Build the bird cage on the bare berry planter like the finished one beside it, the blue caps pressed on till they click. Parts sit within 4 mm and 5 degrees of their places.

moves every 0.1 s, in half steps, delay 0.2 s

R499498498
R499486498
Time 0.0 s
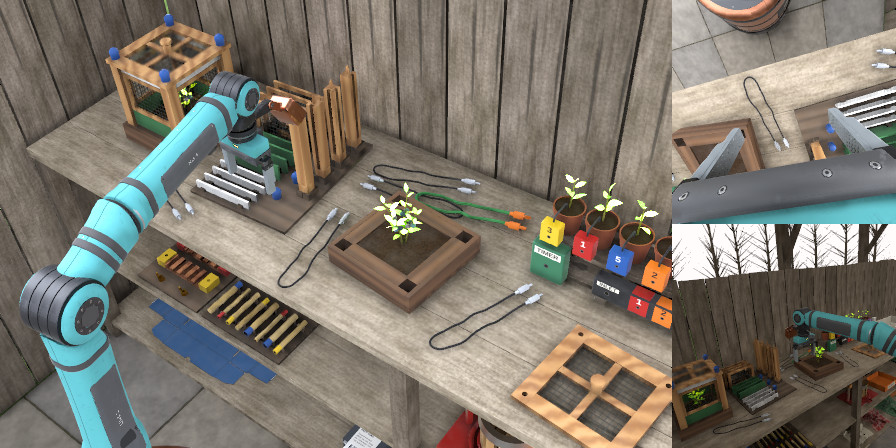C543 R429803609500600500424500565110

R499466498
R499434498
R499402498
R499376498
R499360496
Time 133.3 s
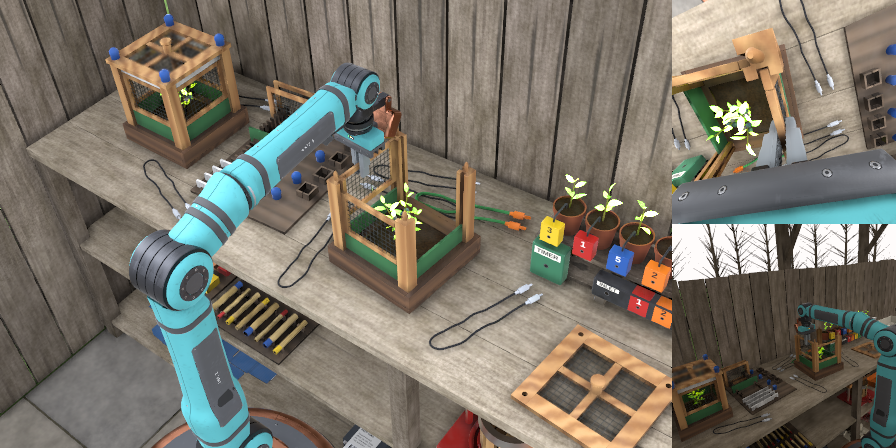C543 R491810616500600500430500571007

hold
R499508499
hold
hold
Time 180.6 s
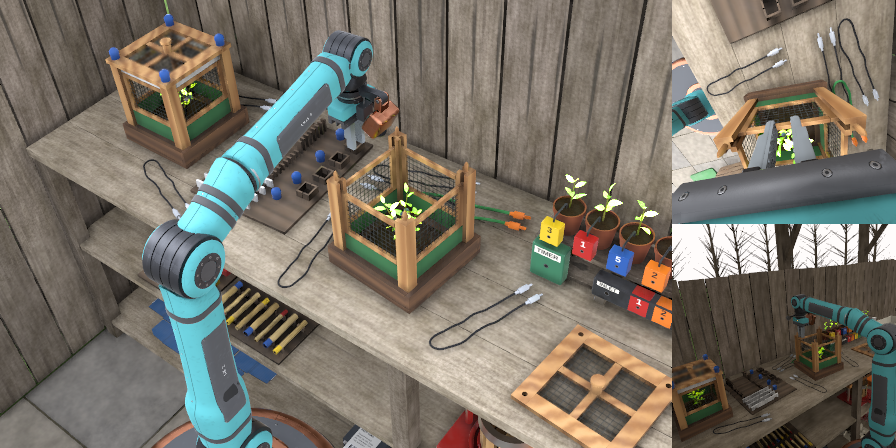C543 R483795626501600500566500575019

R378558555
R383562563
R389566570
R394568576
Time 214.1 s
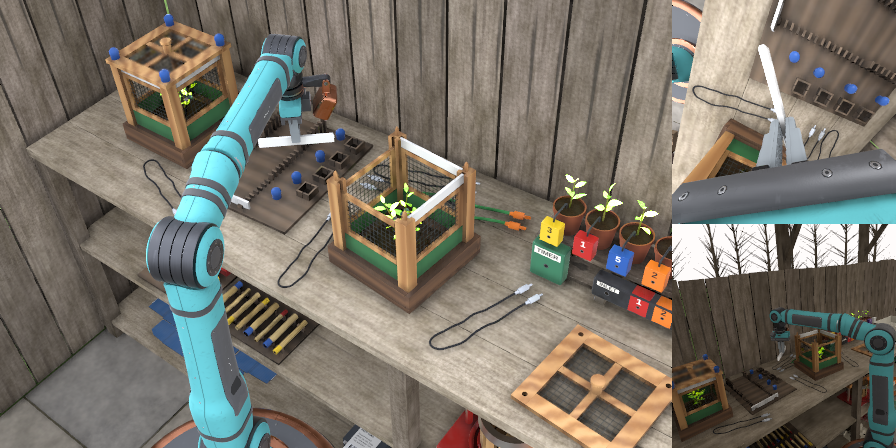C543 R457803647500600500491500600007

R601418436500452498500
R596424433500452498500
R588430432501450498500
R583434430498450499500
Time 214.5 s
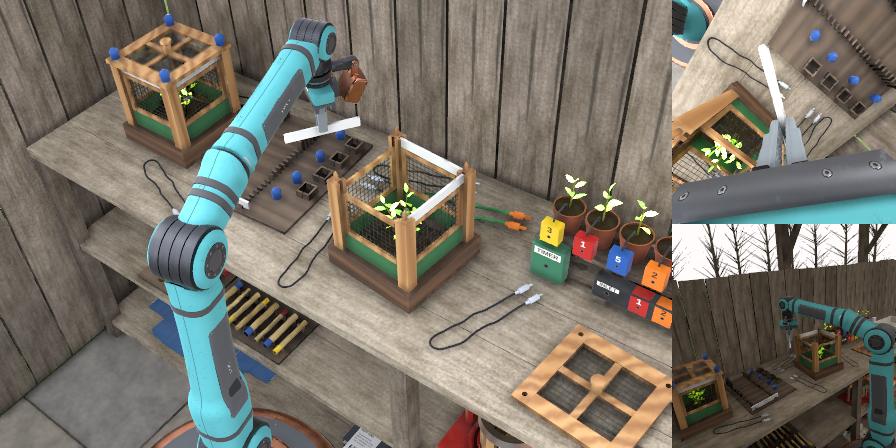C543 R473790638499600500466499594007

R576444431498450499500
R573458430498450499500
R566484435500456500500
R555518444500466500500
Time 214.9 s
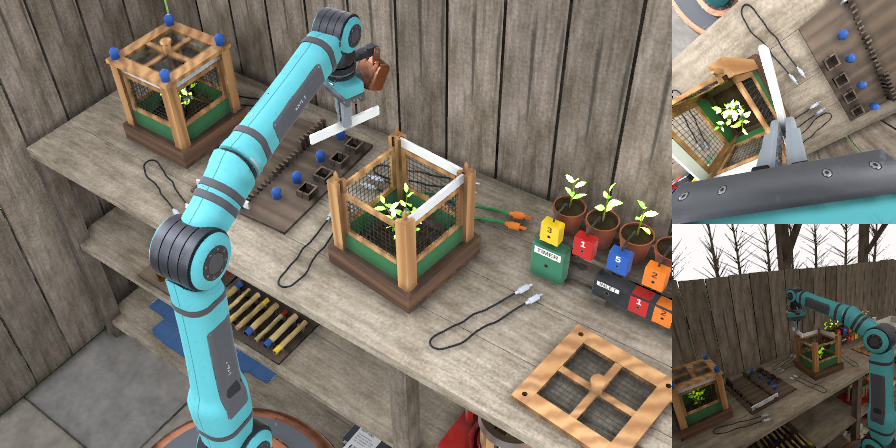C543 R486781627500600500442500581007

R540544458500478500500
R524560473
R510558487
R503552494
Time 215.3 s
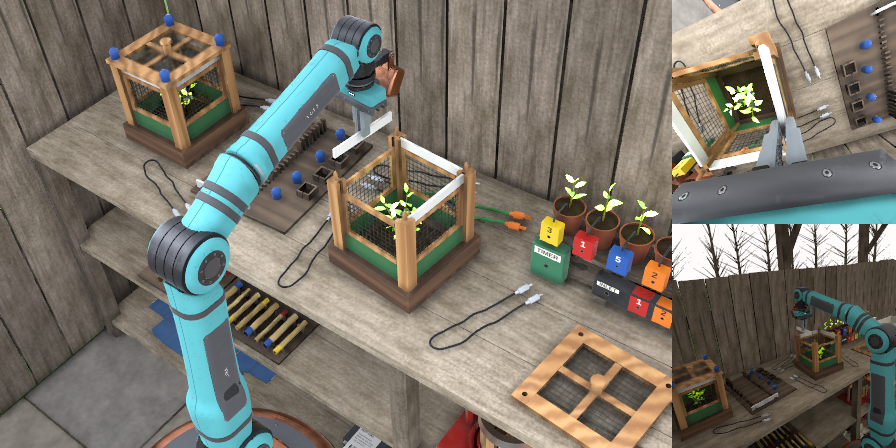C543 R494786620499600500430499571007

R501538499
R499522499
R499508499501500499500
hold
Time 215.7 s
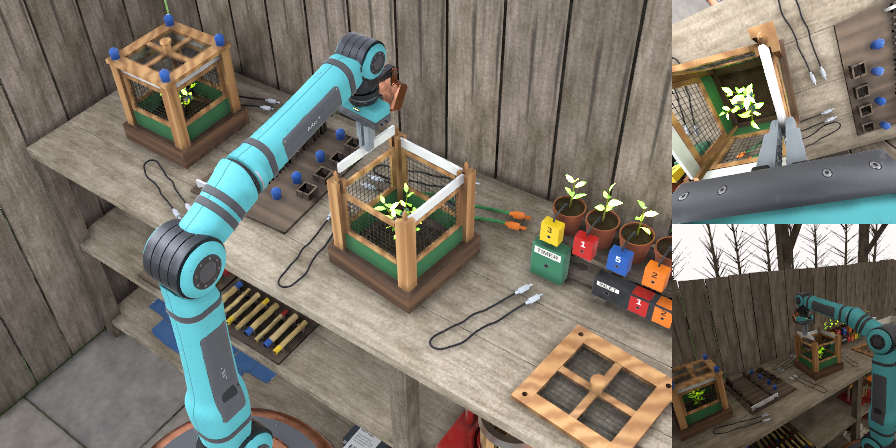C543 R494793619499600500429500571007

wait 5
R497498500
hold
hold
hold
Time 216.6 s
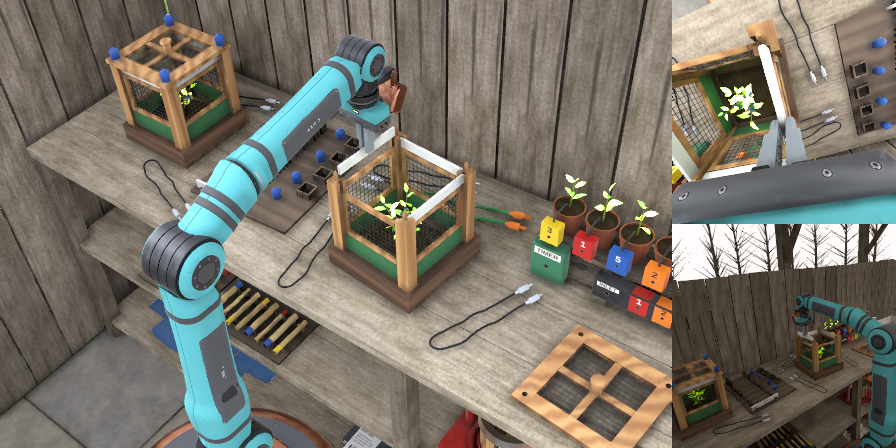C543 R494793619500600500429500571007

hold
R499498496
R499500496
R499504496
R499508496
R499512496
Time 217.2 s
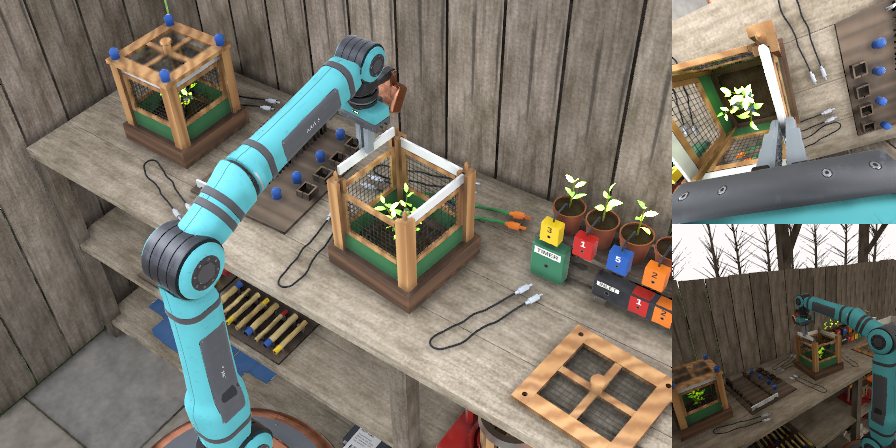C543 R494794619500600500429500571007

R499512499
R499512499
R499512499
R499514499
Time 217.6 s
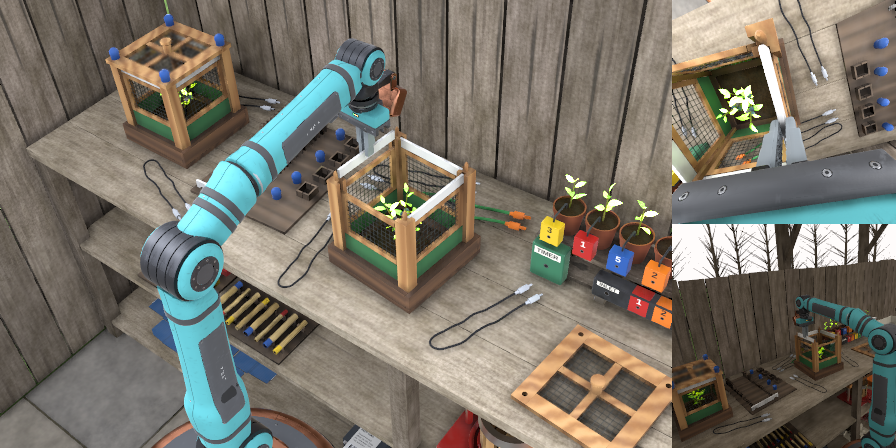C543 R494796619500600500429500571007

R499514499
R499514499
R499514499
R499512499
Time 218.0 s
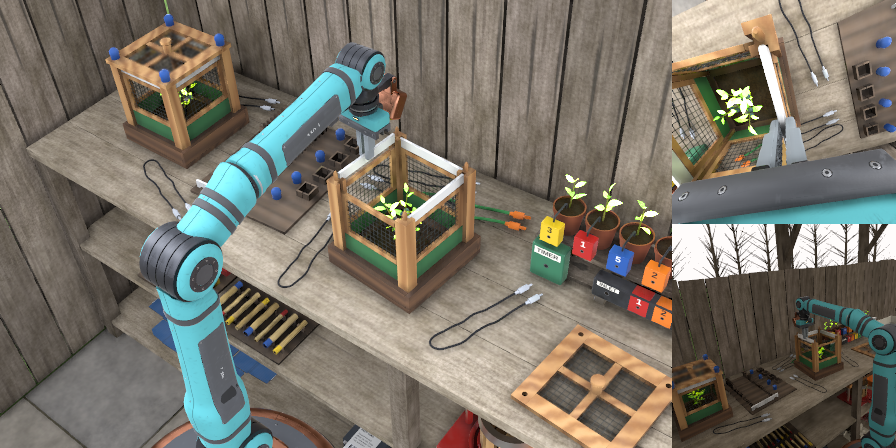C543 R494799619500600500429500571007

R499512499
R499514499
R499512499
hold
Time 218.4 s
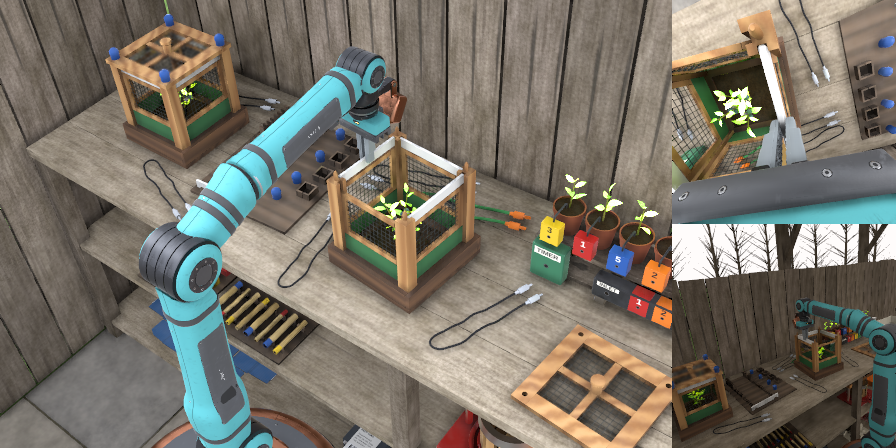C543 R494801619500600500429500571007

R499498499
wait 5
R499498499500500500512
hold
hold
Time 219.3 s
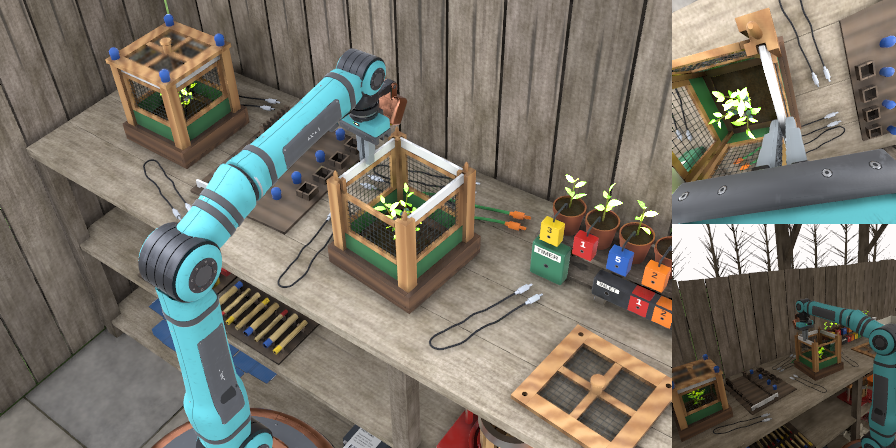C543 R494802619500600500429500571007

hold
hold
R499486496
R499468496
R497436497
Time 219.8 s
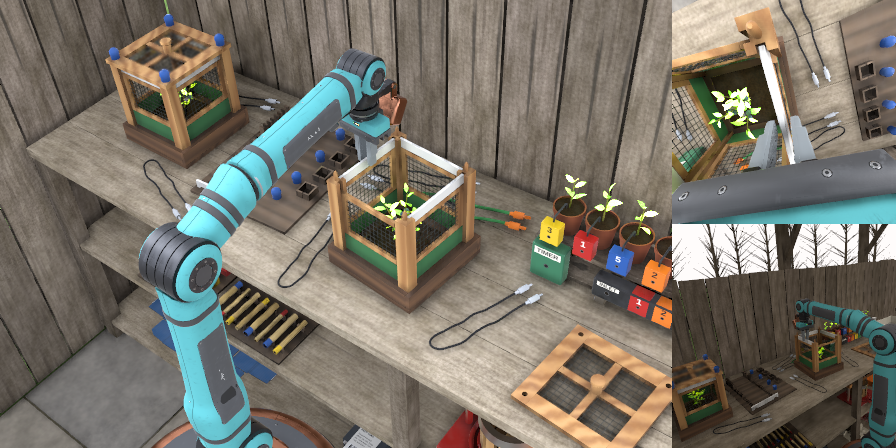C543 R494802619500600500429500571019

R494408500
R477410511500508500500
R453440521500522500500
R425488536500534500500
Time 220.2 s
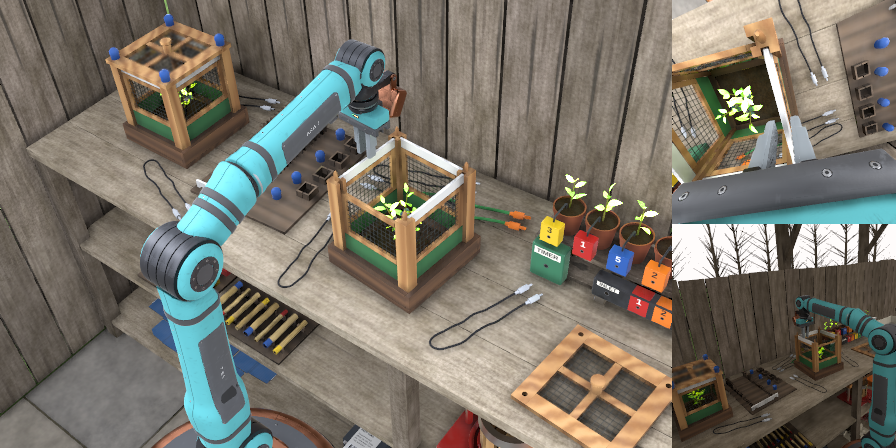C543 R494792619500600500429500571019

R406528546500540500500
R394556549500542500500
R390570548500544500500
R387574545500546500500
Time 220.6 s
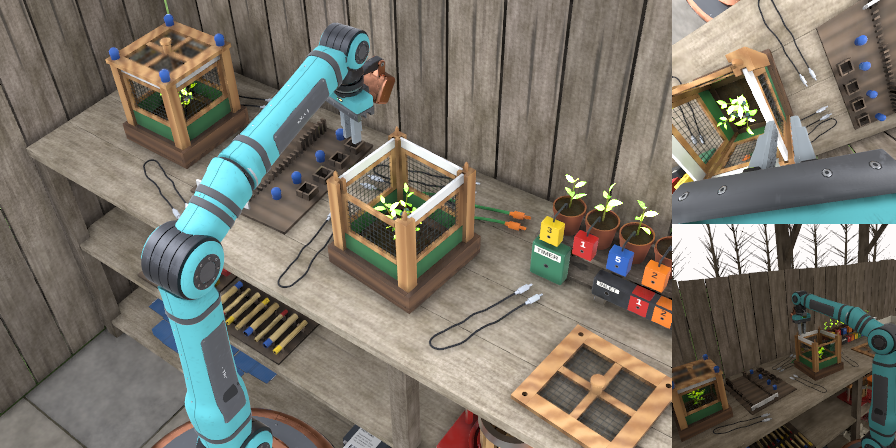C543 R485789624500600500440500580019

R385574540502546501500
R381570537502548501500
R379566532502548501500
R376564530502548501500
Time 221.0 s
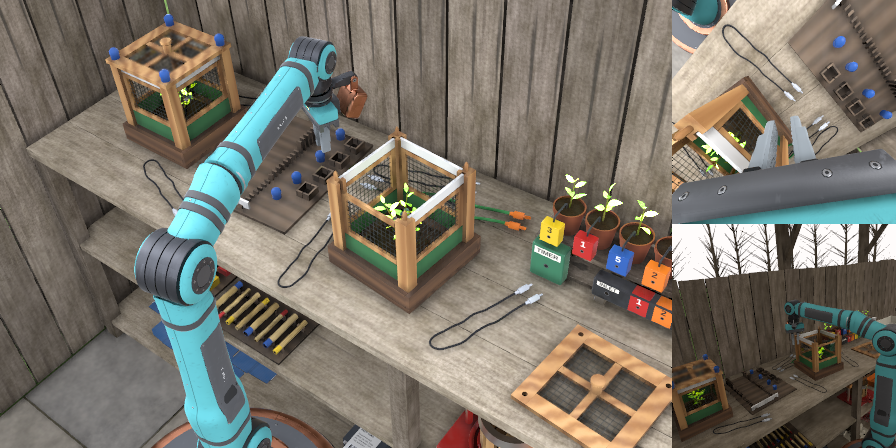C543 R465802632500600500465500594019

R373562526499548502500
R373562526500548502500
R373560528500548502500
R378562535502550500500
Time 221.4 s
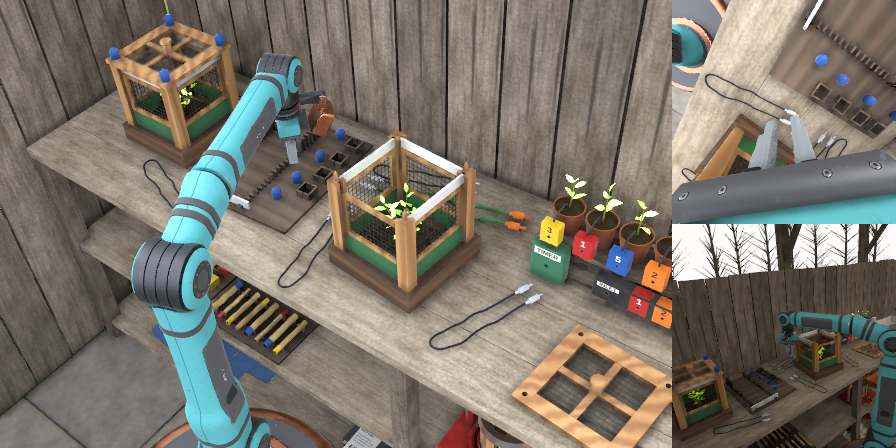C543 R445812637500600500490500600019

R380562541502550500500
R385564548502550502500
R389564558500548502500
R395566565500546502500
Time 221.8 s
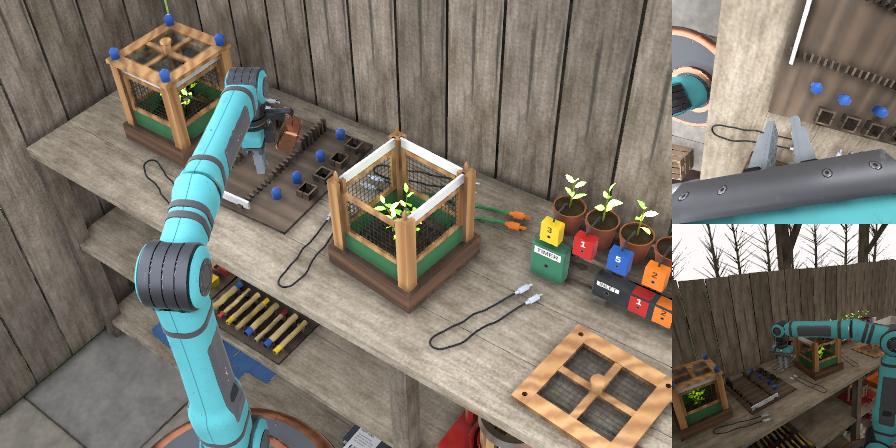C543 R428821642501600500514500599019

R398570573501542502500
R407570572501538502500
R417568566501538502500
R436560551501532502500
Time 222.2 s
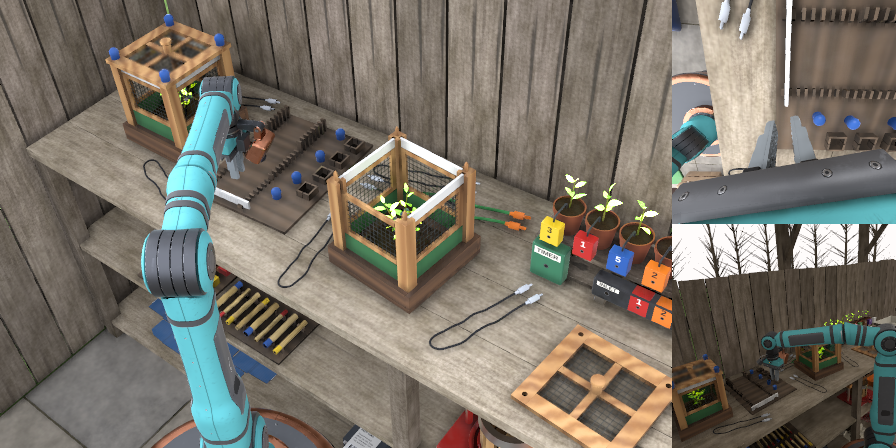C543 R409833654500600500541500591019

R457546533501526502500
R477530516
R490514507
hold
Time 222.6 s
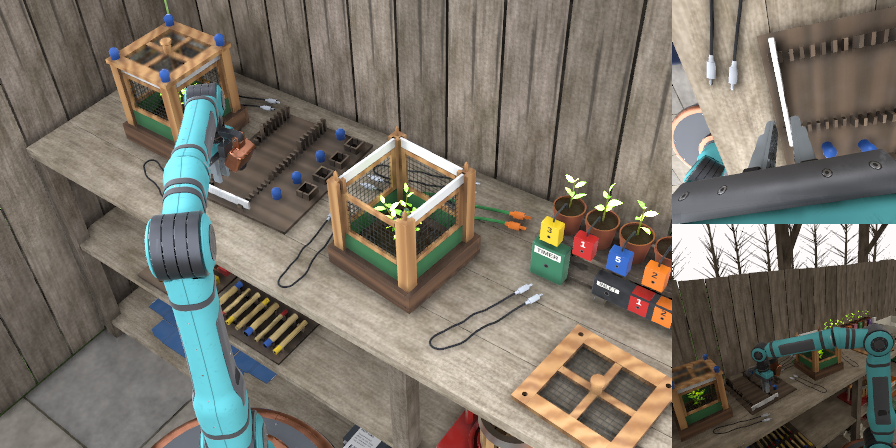C543 R399843662500600500557500582019

hold
hold
hold
hold
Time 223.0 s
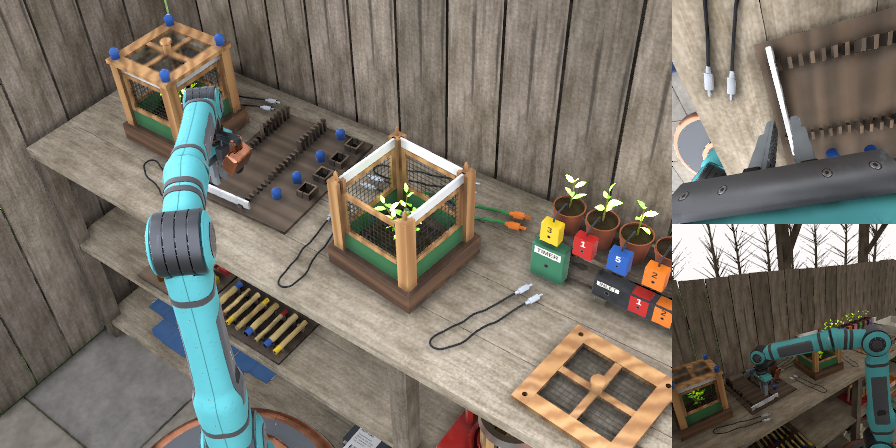C543 R399845663500600500558500582019

hold
R502496496
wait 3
R500500497
R499512498
R497530500
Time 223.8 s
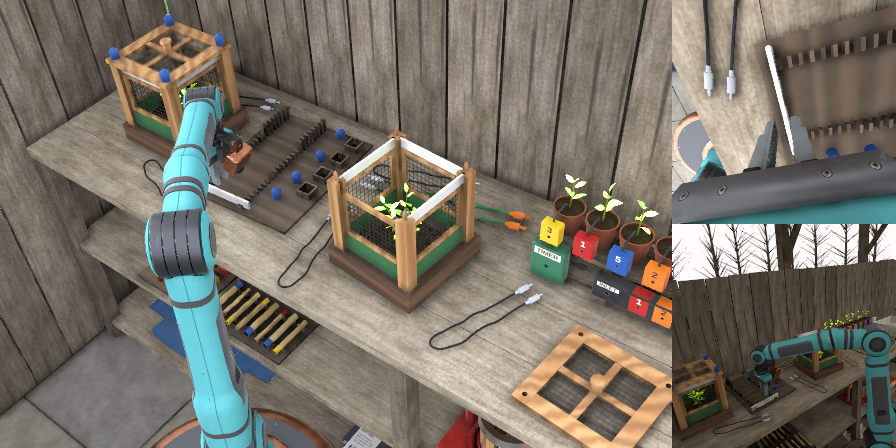C543 R399844663500600500558500582019

R494546502
R494558502
R496554501
R497544500
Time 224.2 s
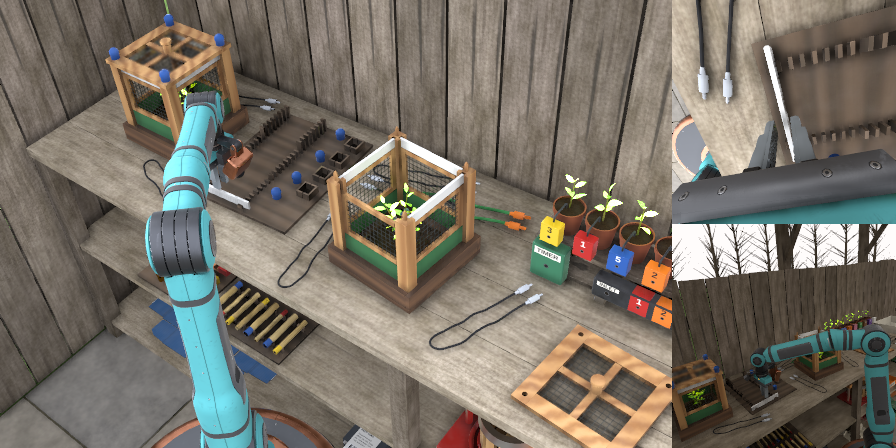C543 R398851663500600500558500582019

R499526498
hold
R500502497
hold
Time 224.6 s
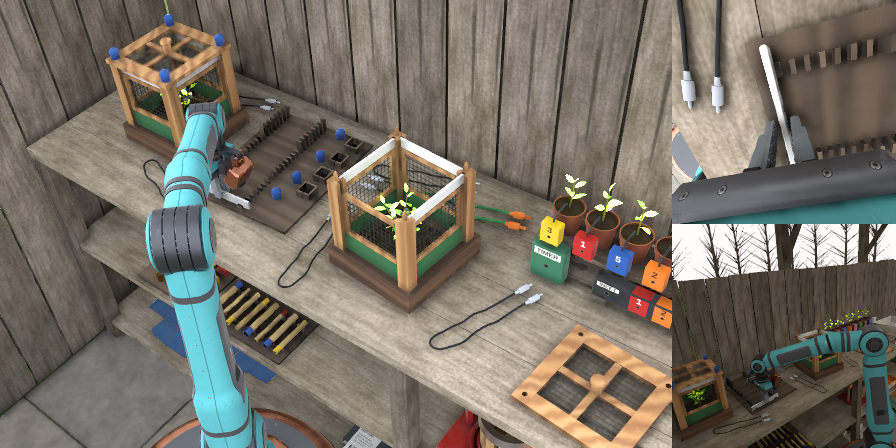C543 R398857663500600500558500582019

R500498497
hold
R500498497500500500481
hold
hold
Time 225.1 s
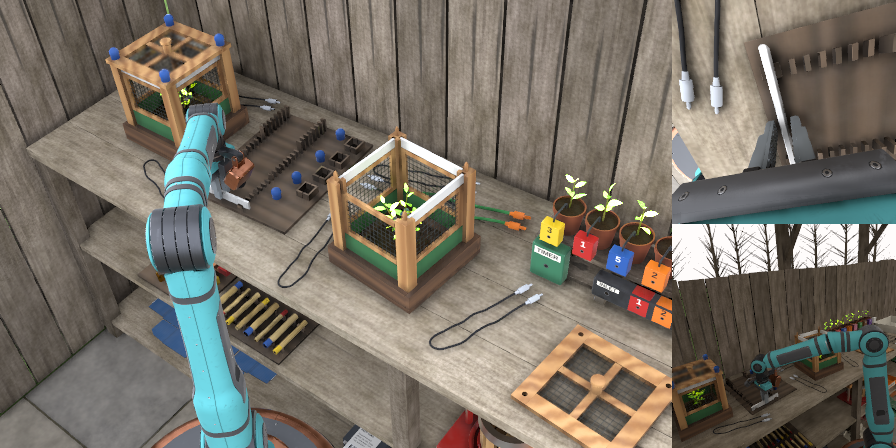C543 R398857663500600500558500582013

hold
R500486497
R500468497
R500436497
R500404497
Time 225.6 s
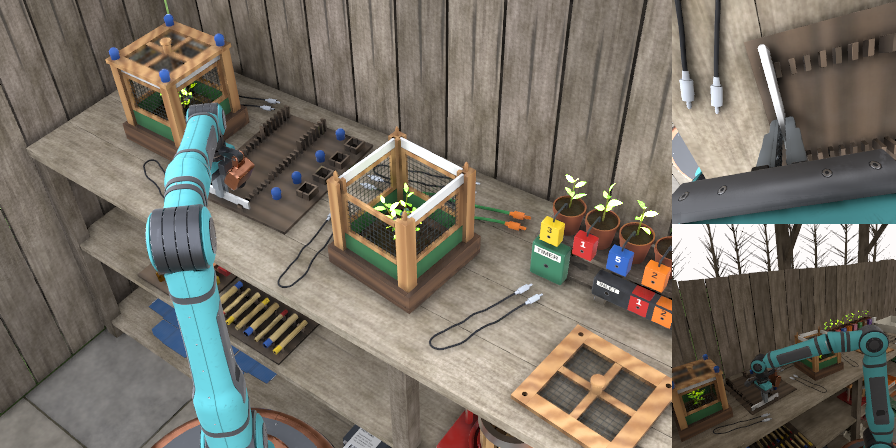C543 R398856663500600500558500582007

R504380495
R509364491
R521358485
R531356475
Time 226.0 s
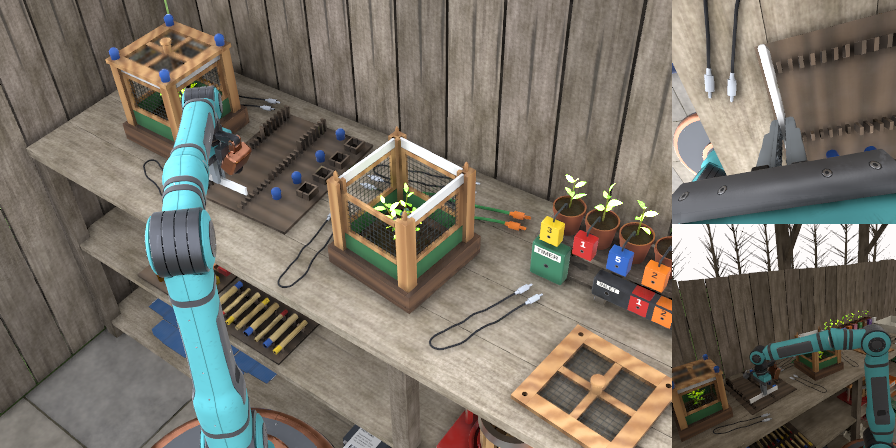C543 R398840663500600500558500582007

R545360466500502500500
R556368458500504500500
R569380448499506498500
R579390443499506498500
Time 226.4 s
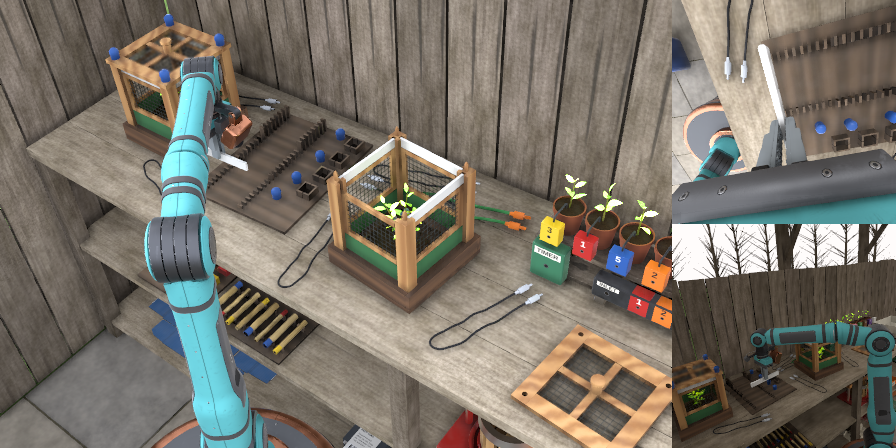C543 R404818659499600500558500581007

R590400434499506498500
R596410428500506500500
R600416427500506500500
R601420422502506499500
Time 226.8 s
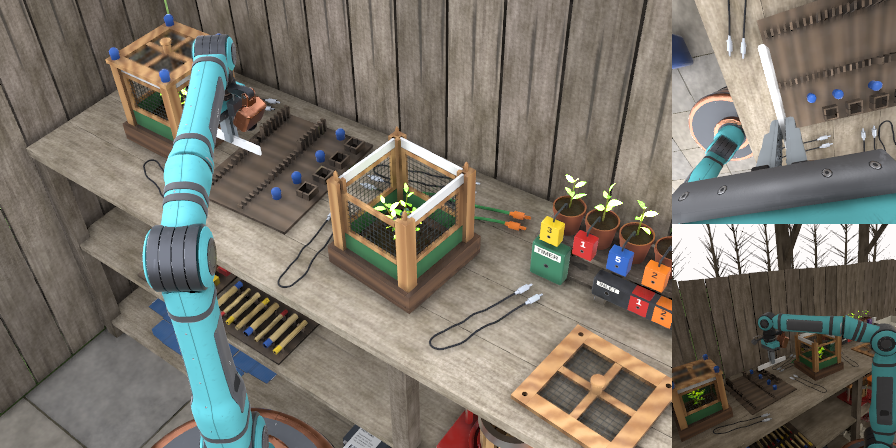C543 R418801650500600500561501579007

R602424420500506497500
R601428414500506497500
R599432409
R597440404
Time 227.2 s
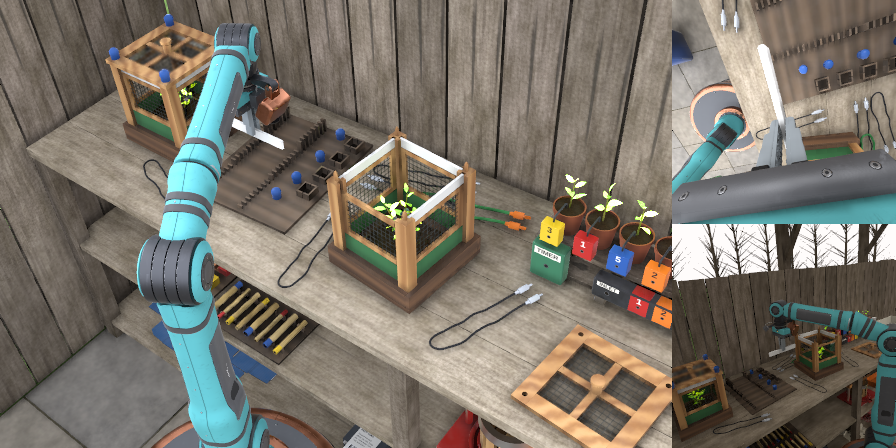C543 R434789637500600500564500577007

R595444399
R597448398500502500500
R599448400500504500500
R602448403499506498500
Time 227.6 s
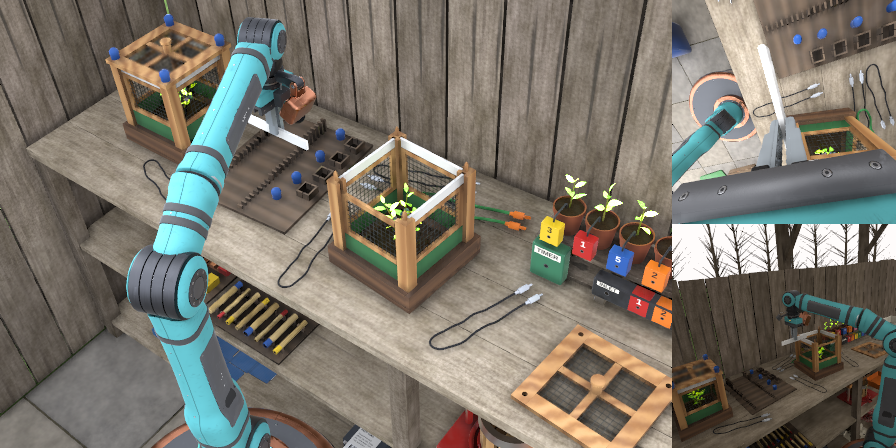C543 R449780622500600501565500576007

R605448407499506498500
R606448408
R608450407499504499500
R607452407499504499500
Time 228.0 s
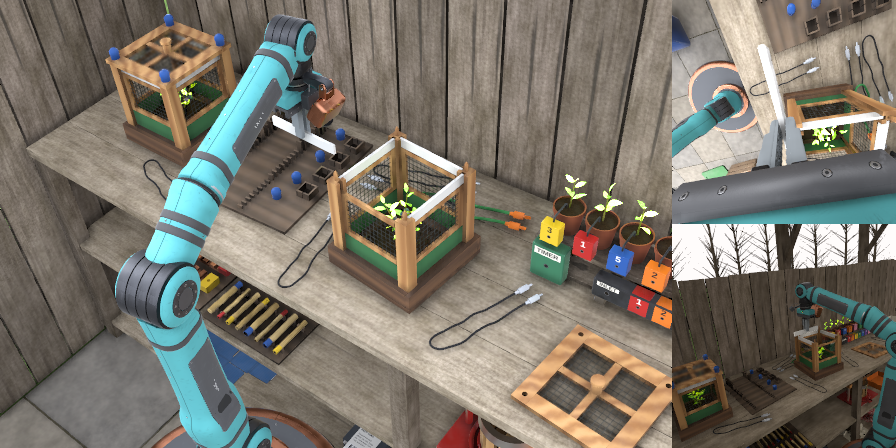C543 R465772608499600501567500574007

R609464406499506499500
R610482407499508499500
R602516413499508499500
R584560429
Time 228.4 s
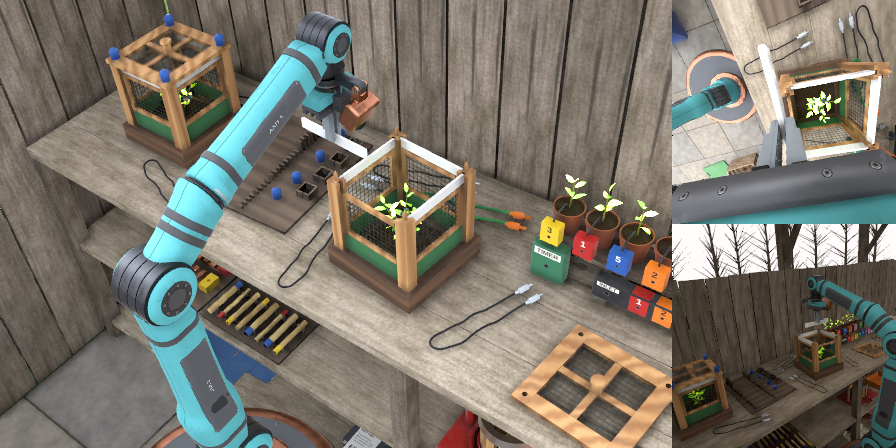C543 R482766593499600501569500573007

R559594448
R534614472
R514608489
R503590497
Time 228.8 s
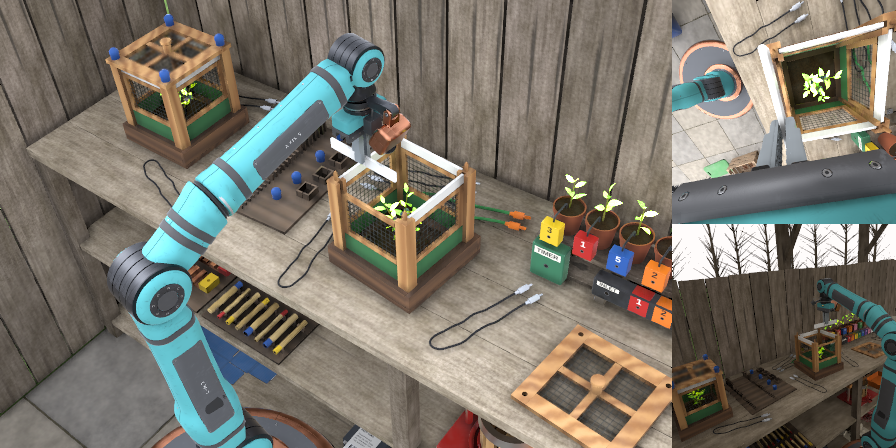C543 R494777584499600500571500571007

R499570499
R499554499
R499540499
hold
